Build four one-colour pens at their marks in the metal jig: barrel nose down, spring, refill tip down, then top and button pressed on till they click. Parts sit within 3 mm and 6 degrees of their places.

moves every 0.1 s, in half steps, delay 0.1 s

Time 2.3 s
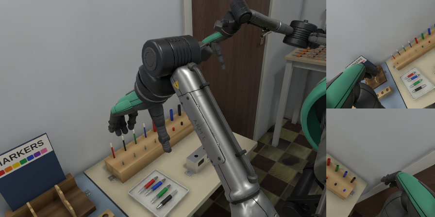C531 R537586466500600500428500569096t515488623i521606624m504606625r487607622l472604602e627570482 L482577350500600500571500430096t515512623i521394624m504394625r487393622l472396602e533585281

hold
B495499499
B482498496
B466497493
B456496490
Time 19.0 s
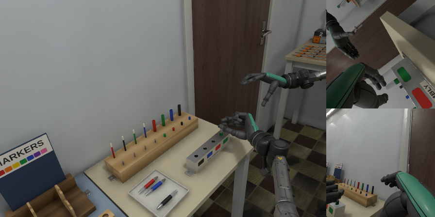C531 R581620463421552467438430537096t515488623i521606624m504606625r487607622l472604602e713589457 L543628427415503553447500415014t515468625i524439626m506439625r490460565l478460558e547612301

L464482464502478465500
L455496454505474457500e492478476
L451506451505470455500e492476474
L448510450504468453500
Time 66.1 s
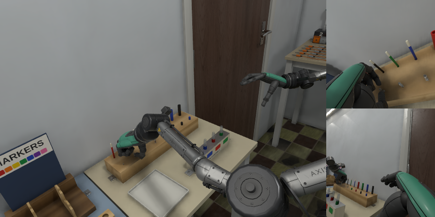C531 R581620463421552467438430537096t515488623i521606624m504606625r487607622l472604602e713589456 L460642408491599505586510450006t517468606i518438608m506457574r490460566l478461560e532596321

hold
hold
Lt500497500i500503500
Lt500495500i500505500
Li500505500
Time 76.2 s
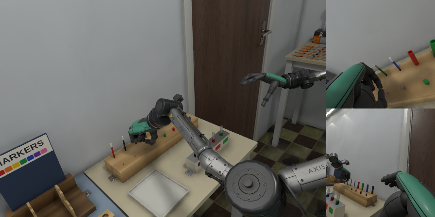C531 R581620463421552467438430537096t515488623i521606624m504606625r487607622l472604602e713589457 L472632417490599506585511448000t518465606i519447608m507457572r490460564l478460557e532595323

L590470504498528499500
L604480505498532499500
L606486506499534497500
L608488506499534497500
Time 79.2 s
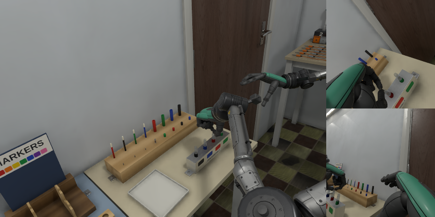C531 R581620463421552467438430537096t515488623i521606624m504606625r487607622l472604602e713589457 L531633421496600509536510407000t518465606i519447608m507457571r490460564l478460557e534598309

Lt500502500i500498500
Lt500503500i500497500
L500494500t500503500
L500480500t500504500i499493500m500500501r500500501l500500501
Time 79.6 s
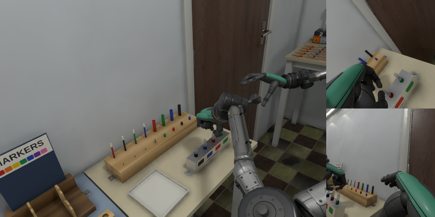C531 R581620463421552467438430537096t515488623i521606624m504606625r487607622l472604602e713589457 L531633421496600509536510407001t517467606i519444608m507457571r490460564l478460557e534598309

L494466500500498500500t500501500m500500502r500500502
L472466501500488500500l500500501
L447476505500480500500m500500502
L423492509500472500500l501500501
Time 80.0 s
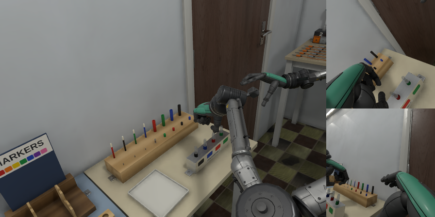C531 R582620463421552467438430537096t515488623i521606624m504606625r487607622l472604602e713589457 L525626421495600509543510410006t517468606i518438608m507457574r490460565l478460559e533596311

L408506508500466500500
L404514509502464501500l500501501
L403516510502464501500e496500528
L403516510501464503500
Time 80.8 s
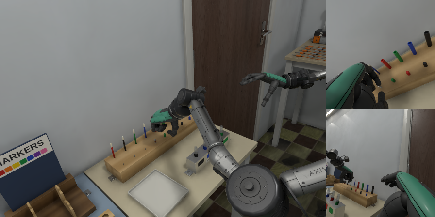C531 R581620463421552467438430537096t515488623i521606624m504606625r487607622l472604602e713589457 L487632424492599506580510441006t517468606i518438608m507457574r490460566l478461560e533597323

L452540504499482502500
L476538502499490502500
L493530502
L500518500
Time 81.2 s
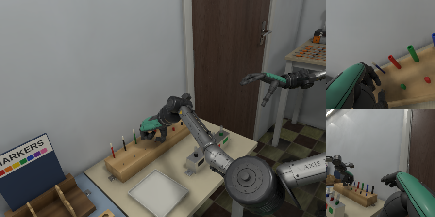C531 R581620463421552467438430537096t515488623i521606624m504606625r487607622l472604602e713589457 L478641425491599505586510451006t517468606i518438608m507457574r490460566l478461560e534599330

hold
hold
Lt500498500i500503500
L501500498t500496500i500505500
Lt500496500
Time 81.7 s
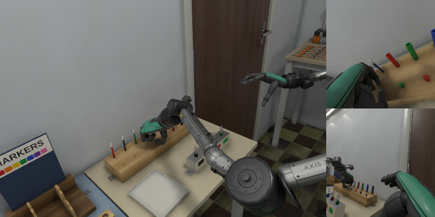C531 R581620463421552467438430537096t515488623i521606624m504606625r487607622l472604602e713589457 L478641425490599505586511451004t517468606i518439608m507457574r490460566l478461560e534599330

Lt500497500i501505500
Lt500498500i501505500
Lt500498500i501505500
Lt500498500i500504499
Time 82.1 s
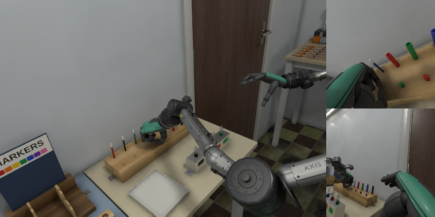C531 R581620463421552467438430537096t515488623i521606624m504606625r487607622l472604602e713589457 L478642425490599505586511451000t518464606i519445608m507457574r490460566l478461560e534599330

Lt500501500i500501499m500500499l501500499
Lm500500498r500500499
Lt500501499r500500498l500499498
Lt500498499i500502500m500500498
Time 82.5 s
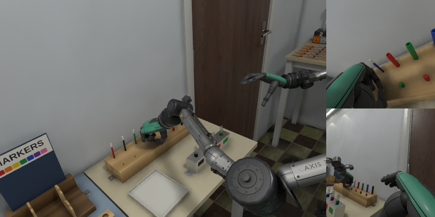C531 R581620463421552467438430537096t515488623i521606624m504606625r487607622l472604602e713589457 L478642425490599505586511451000t517465606i519446608m507457573r490460565l479461559e534599330

hold
Li500501500
hold
hold
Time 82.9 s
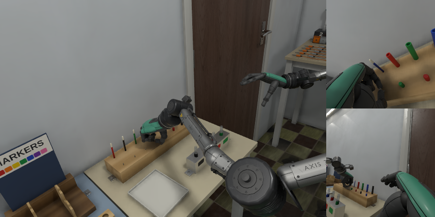C531 R581620463421552467438430537096t515488623i521606624m504606625r487607622l472604602e713589457 L478642425490599505586511451000t517464606i519447608m507457571r491460564l478460558e534599330

L500496500
L500492500
L500484500
L500480500
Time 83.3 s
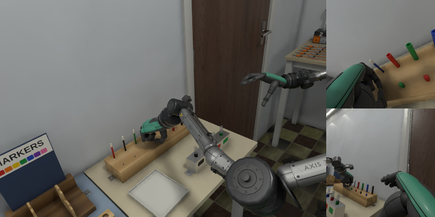C531 R581620463421552467438430537096t515488623i521606624m504606625r487607622l472604602e713589457 L478641425490599505586511451000t517464606i519447608m507457571r491460564l478460558e534599330

L500478500
L502476501
L513468500500504500500
L529460502500510500500
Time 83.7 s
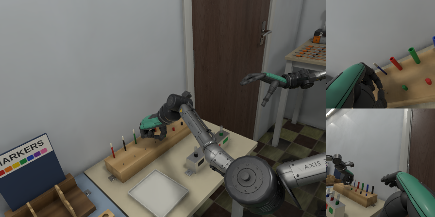C531 R581620463421552467438430537096t515488623i521606624m504606625r487607622l472604602e713589457 L478636425490599505586511451000t517464606i519447608m507457571r491460564l478460558e534598330

L561464502500518500500e492492474
L590470504501528498500
L604480505498532499500
L606484506498534499500
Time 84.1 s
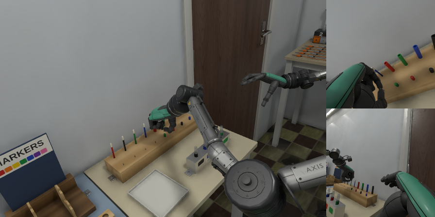C531 R581620463421552467438430537096t515488623i521606624m504606625r487607622l472604602e713589457 L493628426491599507577511438000t517464606i519447608m507457571r491460564l478460558e533597324

L609490504499534497500
L609488504499534497500
L611490505498536499500
L608490506498536499500
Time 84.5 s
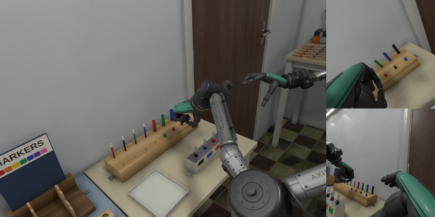C531 R581620463421552467438430537096t515488623i521606624m504606625r487607622l472604602e713589457 L516626427493599508559510420000t517464606i519447608m507457571r491460564l478460558e533598320

L606496506499534497500e501502503
L598504505499530497500e502504505
L569518503498522499500
L537528503498512499500
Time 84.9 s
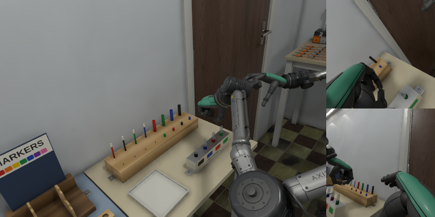C531 R581620463421552467438430537096t515488623i521606624m504606625r487607622l472604602e713589457 L536625428495600508541510409000t517464606i519447608m507457571r491460564l478460558e534599320

R500500500 L515520501
L504508501501502498500
hold
hold
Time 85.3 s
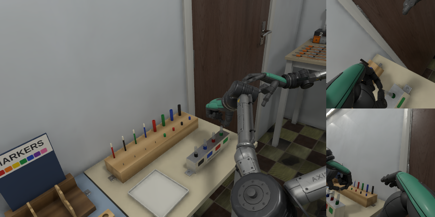C531 R581620463421552467438430537096t515488623i521606624m504606625r487607622l472604602e713589457 L541629429496600508536509407000t517464606i519447608m507457571r491460564l478460558e535601320

L501502498
L501508498
L500510500
L500510500
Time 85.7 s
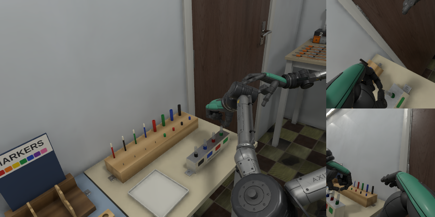C531 R582620463421552467438430537096t515488623i521606624m504606625r487607622l472604602e713589457 L541630429496600508536509407000t517464606i519447608m507457571r491460564l478460558e535601320

L500508500
L500508500
hold
hold
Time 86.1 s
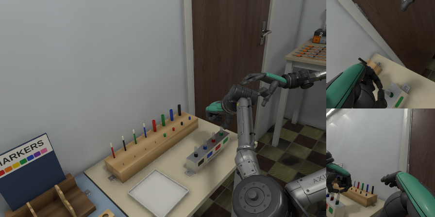C531 R581620463421552467438430537096t515488623i521606624m504606625r487607622l472604602e713589457 L541632429496600508536509407000t517464606i519447608m507457571r491460564l478460558e535602320

hold
L500500500t500499500
Lt500499500i500501500
Lt500501500i500499500
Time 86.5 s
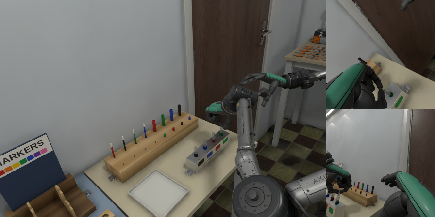C531 R581620463421552467438430537096t515488623i521606624m504606625r487607622l472604602e713589457 L541632429496600508536509407000t517464606i519447608m507457571r491460564l478460558e535602320

Lt500502500i500498500
Lt500503500i500497500
L500494500t500503500i499497500
L498478499t500505500i499492499m500500501r500500501l500500501
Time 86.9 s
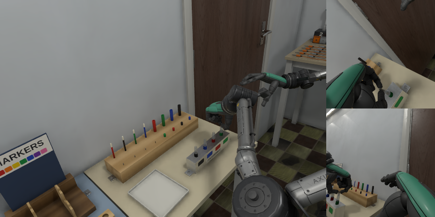C531 R581620463421552467438430537096t515488623i521606624m504606625r487607622l472604602e713589457 L541633429496600508536509407000t517466606i519445608m507457571r491460564l478460558e535602320

L492462499500498500500t500502500m500500502
L465460496500492500500r500500502
L437468493500488500500i500499500l501500501
L412478490500484500500m499500501
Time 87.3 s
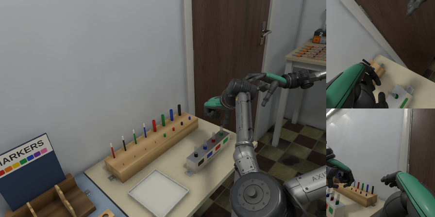C531 R582620463421552467438430537096t515488623i521606624m504606625r487607622l472604602e713589457 L536625428495600508539509408007t517469606i518437607m507457573r491460565l478460559e533599320

L400490488502482501500l500501501
L396496489502480501500
L396496489502480501500
L398496489500480500500e491482501
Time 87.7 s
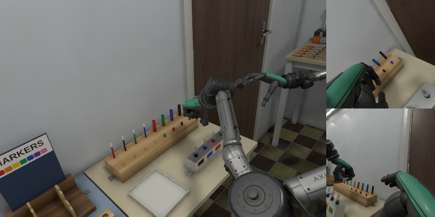C531 R581620463421552467438430537096t515488623i521606624m504606625r487607622l472604602e713589457 L517624426495600508549510414007t517469606i518437608m506457574r491460566l478461560e532597318

L398498489500480500500
L396498489501480503500
L396498489501480503500
L398496489502480501500
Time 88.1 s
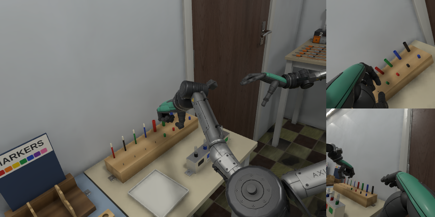C531 R582620463421552467438430537096t515488623i521606624m504606625r487607622l472604602e713589457 L495623424494600507562510422007t517469606i518437608m506457574r491460566l478461560e531593319

L398496489502480501500
L398496489501480503500
L398498489501480503500
L398504489501480503500
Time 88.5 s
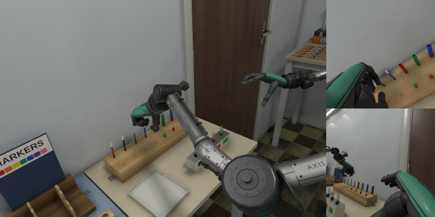C531 R581620463421552467438430537096t515488623i521606624m504606625r487607622l472604602e713589457 L473622421493599507572510432007t517469606i518437608m506457574r491460566l478461560e530591325

L403510491501480503500
L428522494499484502500
L455532495499490502500
L478534496
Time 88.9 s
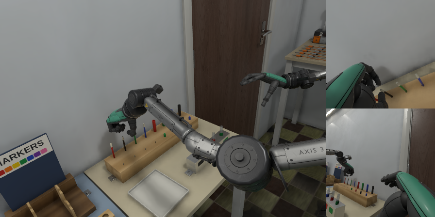C531 R581620463421552467438430537096t515488623i521606624m504606625r487607622l472604602e713589457 L452626419492599506582510443007t517469606i518437608m506457574r491460566l478461560e530587337

L492530499
L499518502
L502506501
hold
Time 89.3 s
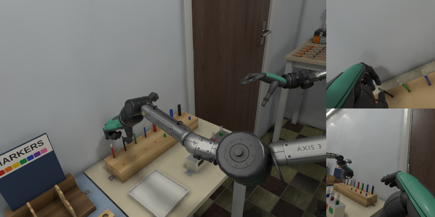C531 R581620463421552467438430537096t515488623i521606624m504606625r487607622l472604602e713589457 L450631418491599506582511444007t517469606i518437608m506457574r491460566l478461560e531588338

hold
Lt500497500i500503500
Lt500495500i500505500
hold
Li501505500
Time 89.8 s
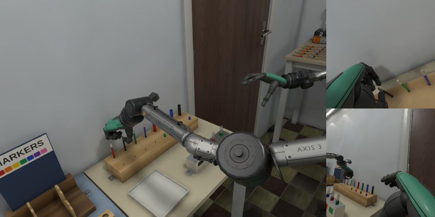C531 R581620463421552467438430537096t515488623i521606624m504606625r487607622l472604602e713589457 L450631418491599506582511444003t517467606i518440608m506457574r491460566l478461560e531588338

Li501505500
Lt500499500i500505500
Lt500498500i500505500
Lt501501499i500501499
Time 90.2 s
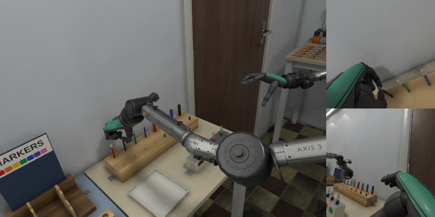C531 R581620463421552467438430537096t515488623i521606624m504606625r487607622l472604602e713589457 L450631418491599506582511444000t517464606i519445608m506457574r491460566l478461560e531588338

Lm500499499r500500499l501499499
Lr499500498l501499498
Lt500498500i500502500m500500498
Lt500498500i500502500
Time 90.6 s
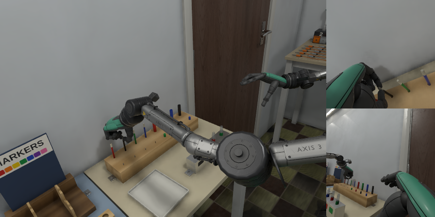C531 R581620463421552467438430537096t515488623i521606624m504606625r487607622l472604602e713589457 L450631418491599506582511444000t518465606i519446608m506456573r490460565l479461559e531588338

Ll500500499
hold
L500498500
L500492500
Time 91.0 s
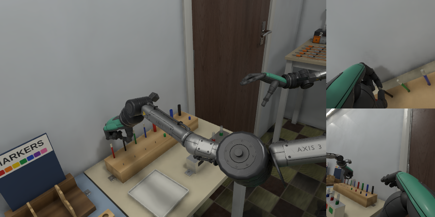C531 R581620463421552467438430537096t515488623i521606624m504606625r487607622l472604602e713589457 L450631418491599506582511444000t518464606i519446608m506457572r490460564l479460557e531588338

L500482500
L500468500
L500456500
L502446501
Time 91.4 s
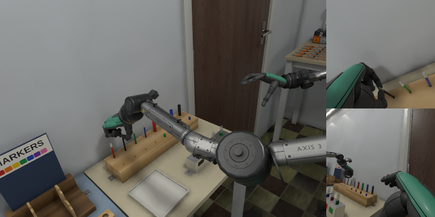C531 R581620463421552467438430537096t515488623i521606624m504606625r487607622l472604602e713589457 L450628418491599506582511444000t518464606i519446608m506457572r490460564l479460557e530587338

L502442501
L503446499e491476495
L507448498500502500500
L530454492500508500500
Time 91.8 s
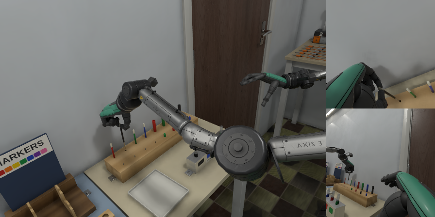C531 R581620463421552467438430537096t515488623i521606624m504606625r487607622l472604602e713589457 L450616419491599506582511444000t518464606i519446608m506457572r490460564l479460557e529583337

L558460485501516498500
L581470475501522498500
L594478474501526498500
L598484473501528498500
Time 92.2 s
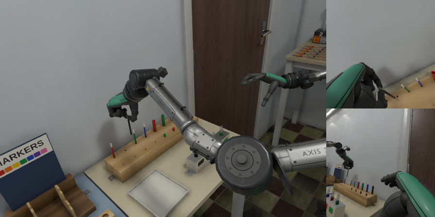C531 R581620463421552467438430537096t515488623i521606624m504606625r487607622l472604602e713589457 L464607415491599508574512434000t518464606i519446608m506457572r490460564l479460557e527585323

L600486476499530496500
L600486476499530496500
L600486474501528498500e505490436
L600488474501528498500
